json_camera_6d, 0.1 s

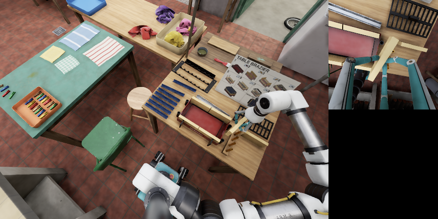R 443 94 804, 4 43 90, 62 69 -36, 12, tips 0 -19 198, 5 8 195, -5 8 195. Base. Camera 972, -1 -41 -91
{"arm": {"position": [0.443, 0.094, 0.804], "rotation": [0.781, -0.576, 0.243, 0.624, 0.694, -0.359], "gripper": 0.012, "thumb": [0.000, -0.019, 0.198], "index": [0.005, 0.008, 0.195], "middle": [-0.005, 0.008, 0.195]}, "base": [0.000, 0.000, 0.000]}

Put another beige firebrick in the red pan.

{"arm": {"position": [0.407, 0.100, 0.828], "rotation": [0.607, -0.728, 0.317, 0.794, 0.542, -0.275], "gripper": 0.000, "thumb": [0.000, 0.003, 0.191], "index": [-0.009, -0.005, 0.188], "middle": [0.010, -0.006, 0.188]}, "base": [0.000, 0.000, 0.000]}
